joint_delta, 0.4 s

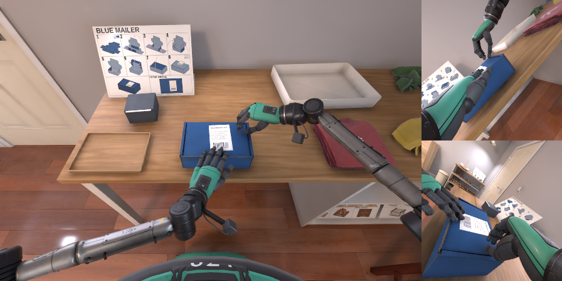R joints 34 39 -38 81 104 -51 -68, 528 -115 101, 15 41 -90, 33 84 43, 7, tips 15 36 125, 21 58 125, 4 58 126, -13 58 121, -28 60 110. L joints 18 35 -72 115 -32 -55 72, 368 -12 25, 38 -13 -92, -86 33 -40, 29, tips 55 -104 74, 27 -143 97, 5 -153 102, -18 -146 94, -40 -123 85. Torso joints 316. Base. Head 0 49. Camera 102 0 585, 61 0 -79, 0 -100 0

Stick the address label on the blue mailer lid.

R503529512524509477519530t500485499i500515500m500515500r500514500l500515500 L521597542602613500450499t501500500i499500501m500501501r500501503 B500500500 E500499
